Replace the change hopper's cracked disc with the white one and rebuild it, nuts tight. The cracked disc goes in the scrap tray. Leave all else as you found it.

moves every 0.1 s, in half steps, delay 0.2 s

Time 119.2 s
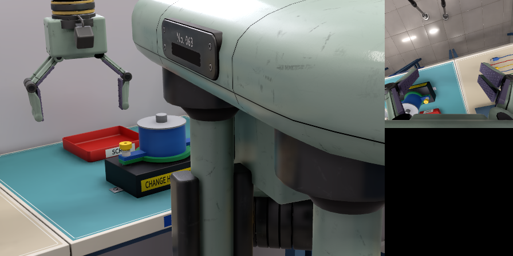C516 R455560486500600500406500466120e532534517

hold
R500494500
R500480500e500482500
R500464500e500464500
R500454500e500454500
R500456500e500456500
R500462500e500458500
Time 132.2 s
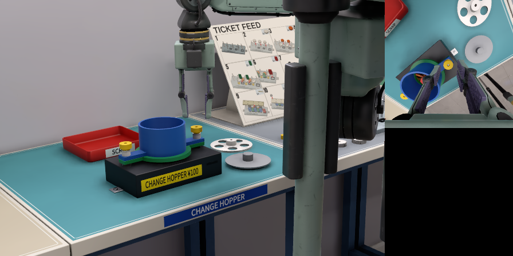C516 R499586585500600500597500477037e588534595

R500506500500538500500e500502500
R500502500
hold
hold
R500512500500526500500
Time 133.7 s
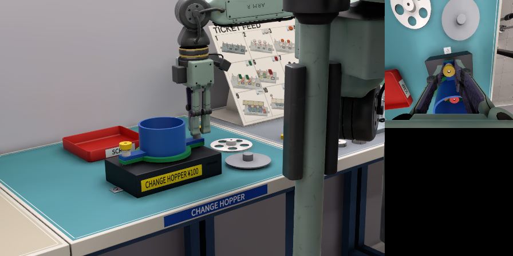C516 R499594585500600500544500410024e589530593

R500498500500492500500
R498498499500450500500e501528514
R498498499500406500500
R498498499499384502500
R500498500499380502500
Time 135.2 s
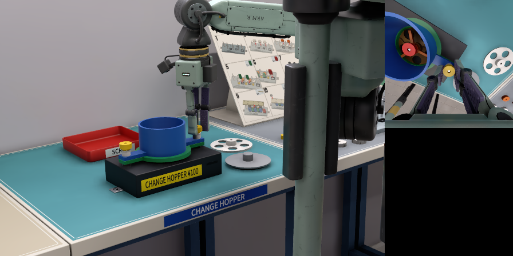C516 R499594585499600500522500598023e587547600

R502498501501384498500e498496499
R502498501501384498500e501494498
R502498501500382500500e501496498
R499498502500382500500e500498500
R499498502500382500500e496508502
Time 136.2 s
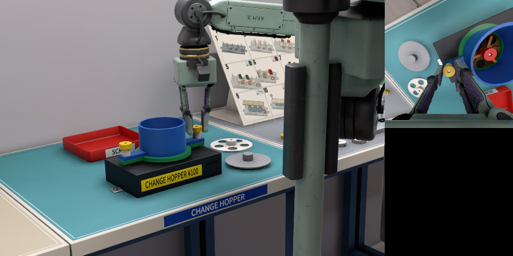C516 R499594585500600500410500457023e587548600

R499498502500382500500
R500498500500388500500
R498498499502430501500
hold
hold
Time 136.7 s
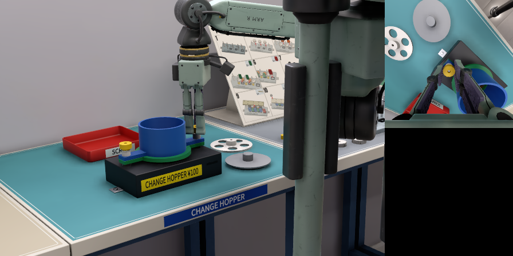C516 R499594585500600500486500401023e586550601

hold
R500498500500500500510
R498498499500500500508
hold
hold
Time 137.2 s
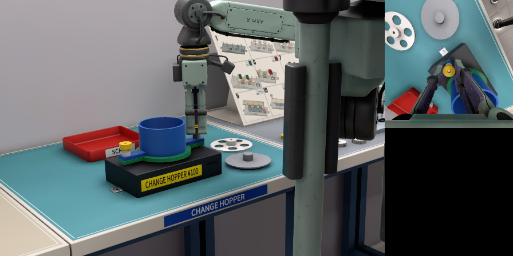C516 R499594585500600500497500400027e586552602

R502500501500526500500
R502500501500574500500e510468490
R500500500500608500500
R500500500500618500500
R500500500500620500500
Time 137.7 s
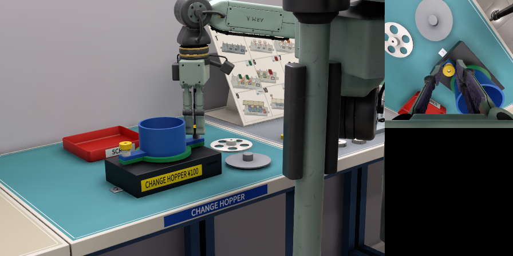C516 R499593585500600500462500407031e587546600

R500500500500620500500
R500500500500618500500e503474490
R500500500502622501500e506486494
R500500500499618502500e503502499
R500500500499620502500e502496497
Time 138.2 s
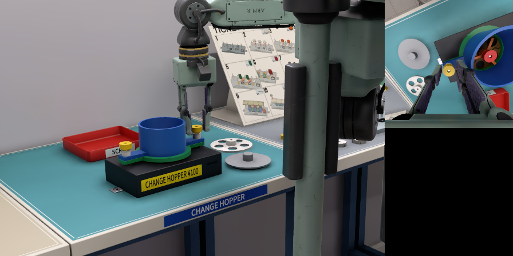C516 R499593585500600500400500494031e588537596

R500500500500620500500e500500500
R500500500500622500500e497500501
R500500500500618500500e499502502
R500500500500618500500e501506503
R500500500500618500500e500500500
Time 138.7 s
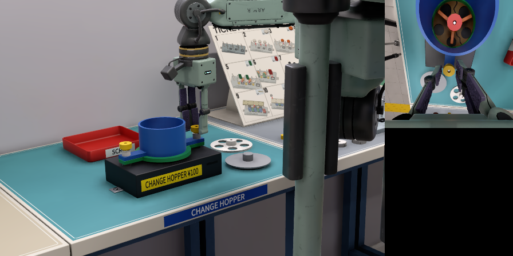C516 R499593585500600500452500588031e588537596

R500500500500618500500e501506503
R500500500500620500500e504494498
R500500500500620500500e501496498
R500498500500620500500e501496498
R500500500502620501500e499504502
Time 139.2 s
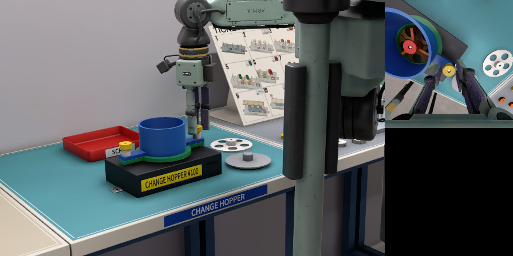C516 R499593585500600500558500582031e588537596

R500500500500620500500e501506503
R500500500500618500500e500500500
R500500500500594500468
R500500500500544500500
hold
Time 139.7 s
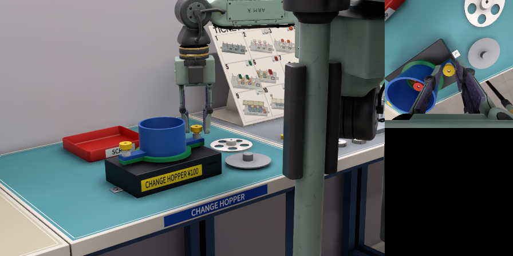C516 R499593585500600500599500486031e589536596

hold
hold
hold
hold
hold
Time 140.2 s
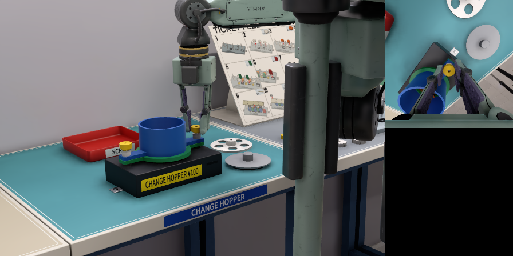C516 R499593585500600500597500475024e589535596

R500500500500474500500
R500500500500426500500
R500500500500392500500e494548519
R500500500500382500500
R500500500500382500500
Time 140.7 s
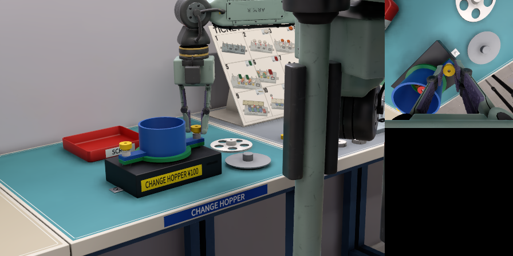C516 R499593585500600500599500511023e588541598

R500500500500380500500e496520507
R500500500500380500500
R499500502500380500500e502502501
R499500502500378500500e500498500
R499500502500382500500e501494498
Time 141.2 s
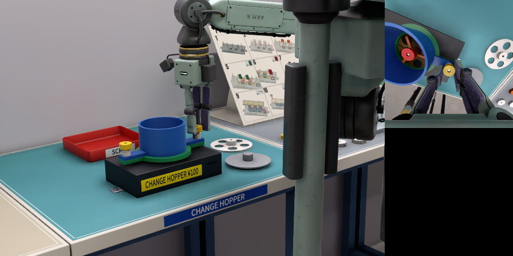C516 R499593585500600500533500594023e587547600

R499500502500382500500e500500500
R499500502500380500500e501496498
R499500502500380500500e500500500
R499500502500380500500e501494498
R499500502500380500500e500500500
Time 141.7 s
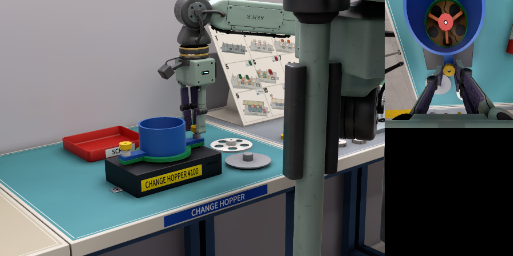C516 R499593585500600500438500578023e587547600

R499500502500380500500e501494498
R499500502500378500500e500498500
R500500500500382500500e498496499
R500500500500382500500e500500500
R500500500500382500500e498496499
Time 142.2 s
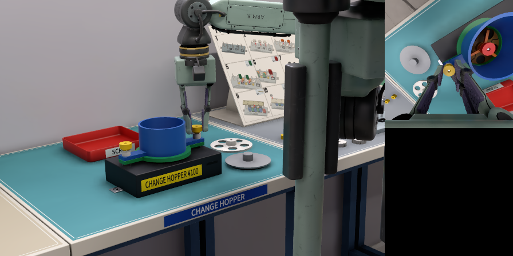C516 R499593585500600500406500466023e587547600

R500500500500380500500e497502501
R500500500502382501500
R500500500502408501500
R500500500500454500500
hold
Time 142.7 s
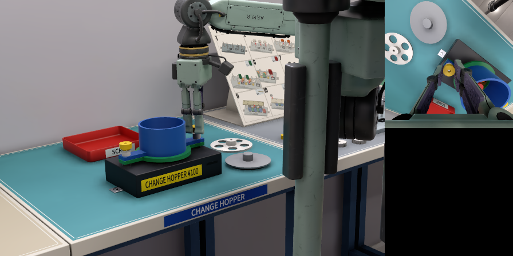C516 R499593585500600500486500401023e586551601

hold
R500500500500500500510
R500500500500500500508
hold
hold
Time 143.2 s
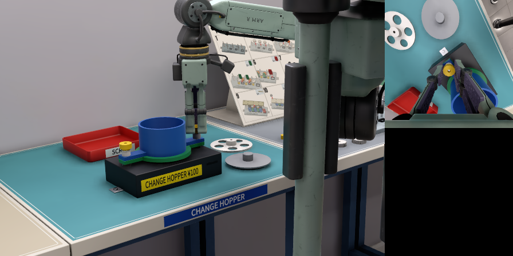C516 R499593585500600500498500400028e586551601

R500500500500510500500
R500500500500550500500
R500500500500594500500
R500500500500616500500e507448483
R500500500500620500500
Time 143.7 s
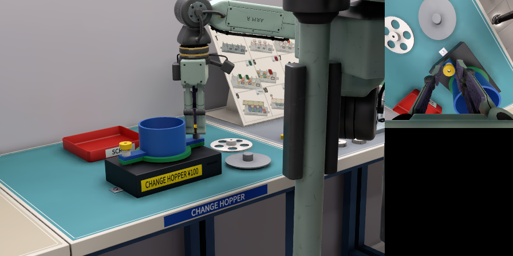C516 R499593585500600500473500404032e587548600

R500500500500618500500
R500500500500618500500
R500498500500618500500e504484493
R500498500499620502500e503508502
R500500500499622502500e502504501
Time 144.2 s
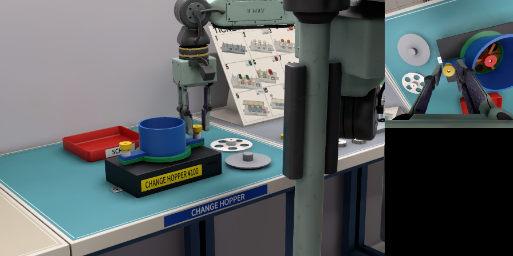C516 R499593585501600500402501482032e588536596

R500500500500622500500e501504503
R500500500500622500500e500500500
R500502500500618500500e502504501
R500500500500618500500e502494497
R500500500500620500500e500500500
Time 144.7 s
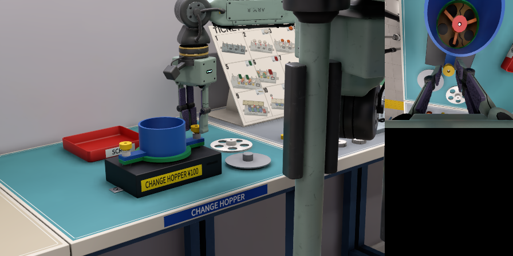C516 R499593585500600500442500581032e588537597

R500500500500618500500e499502502
R500500500500620500500e500500500
R500500500500620500500e499504502
R500500500500620500500e500500500
R500500500500620500500e499504502
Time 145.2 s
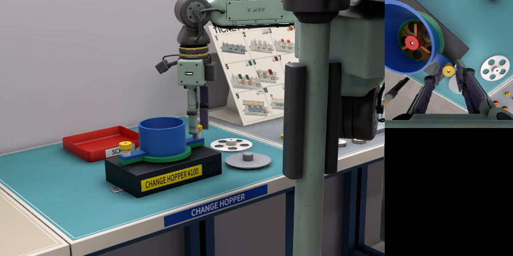C516 R499593585500600500548500588032e588537597

R500500500500622500500e502494497
R500500500500620500500e500500500
R500500500500612500468e502492497
R500500500500570500500
hold
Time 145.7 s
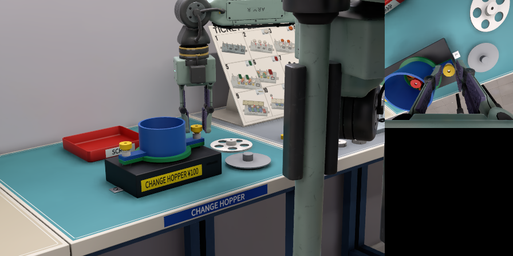C516 R499593585500600500600500495032e588536596

R500500500500504500500
hold
hold
hold
hold
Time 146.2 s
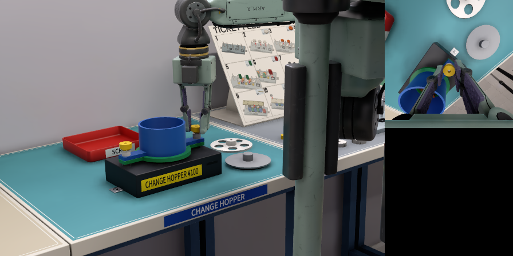C516 R499593585500600500597500475024e589535596

R500500500500492500500
R500500500500450500500
R500500500500404500500
R500500500500386500500
R500500500500380500500e491554520
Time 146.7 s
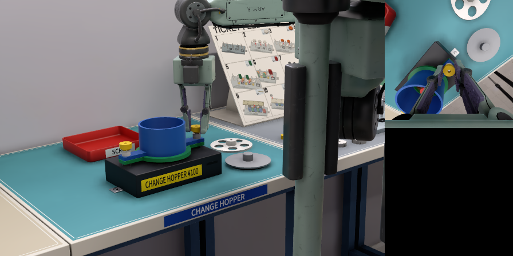C516 R499593585500600500600500500023e588539597

R500500500500382500500
R500500500500382500500e498510503
R500500500500380500500
R502500501500382500500e501496498
R502500501500382500500e501496498
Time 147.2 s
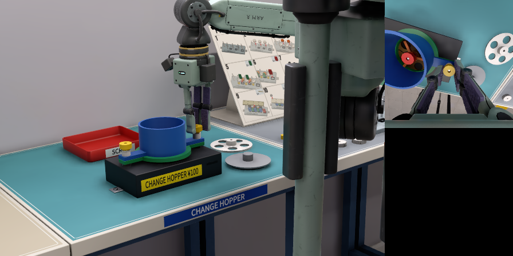C516 R499593585500600500543500590023e586548600

R499500502500382500500e504492498
R499500502500380500500e497502501
R499500502500382500500e501494498
R499500502500380500500e502502501
R499500502500380500500e501494498
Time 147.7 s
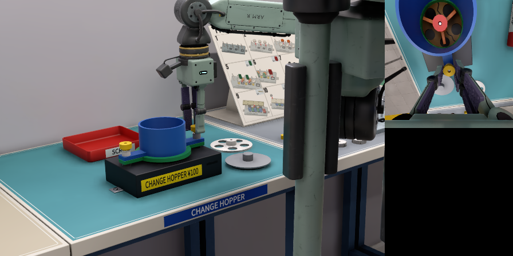C516 R499593585500600500438500579023e587547600

R499500502500382500500e497502501
R499500502500380500500e501494498
R499500502500378500500e499504502
R499500502500380500500e500498500
R499500502500382500500
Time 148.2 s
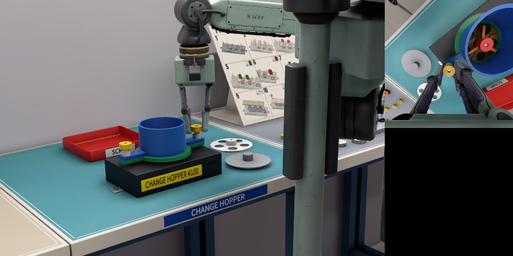C516 R499593585500600500402500478023e587547600

R500500500500380500500e498498499
R500500500500382500500e503498499
R500500500500390500500
R500500500500430500500
hold
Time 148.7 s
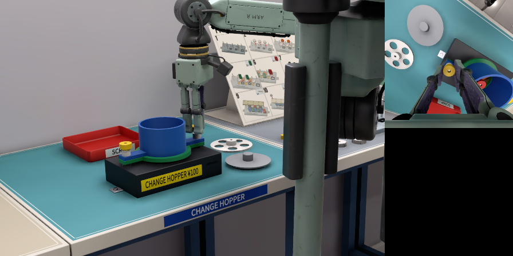C516 R499593585500600500476500403023e586549601

hold
hold
R500500500500500500510
R500500500500500500508
hold
